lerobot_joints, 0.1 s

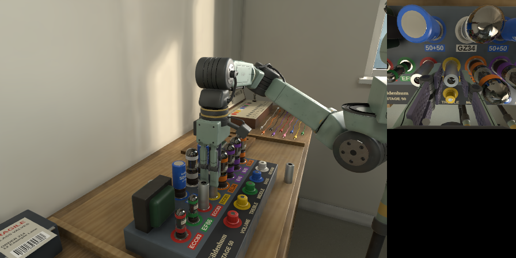R joints 27 112 -72 114 -62 96 -88, 552 237 131, 0 0 -100, 0 -100 0, 32. Torso joints 608. Base. Camera 339 727 432, 45 -83 -32, -88 -47 -1
{"j1.pos": 27.4, "j2.pos": 112.3, "j3.pos": -71.9, "j4.pos": 114.5, "j5.pos": -62.3, "j6.pos": 95.8, "j7.pos": -88.1, "grip.pos": 26, "t1.pos": 608.1, "forward.pos": 0.0, "left.pos": 0.0, "turn_left.pos": 0.0}

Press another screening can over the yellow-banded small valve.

{"j1.pos": 27.3, "j2.pos": 112.4, "j3.pos": -72.0, "j4.pos": 114.3, "j5.pos": -62.1, "j6.pos": 96.0, "j7.pos": -88.1, "grip.pos": 29, "t1.pos": 608.3, "forward.pos": 0.0, "left.pos": 0.1, "turn_left.pos": 0.0}
